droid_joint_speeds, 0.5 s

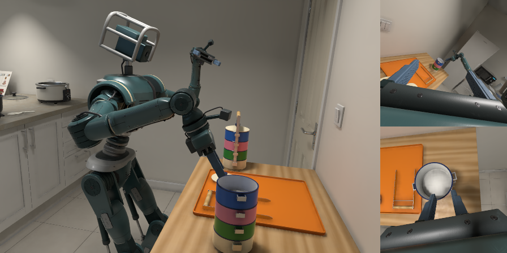R joints 63 76 -41 83 -95 82 -8, 517 -514 249, 50 9 -86, 19 -98 0, 34. L joints 62 51 6 119 -69 79 26, 362 207 532, 45 -89 -13, -81 -46 37, 110. Torso joints 429. Base. Camera 579 -1249 544, -19 95 -24, 98 21 5

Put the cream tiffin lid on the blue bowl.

[0.00, -0.02, 0.00, -0.02, -0.01, 0.00, -0.01, 0.69, 0.00, -0.01, -0.01, -0.01, -0.01, 0.00, -0.01, 0.00, 0.000, -0.170, 0.069, -0.010]
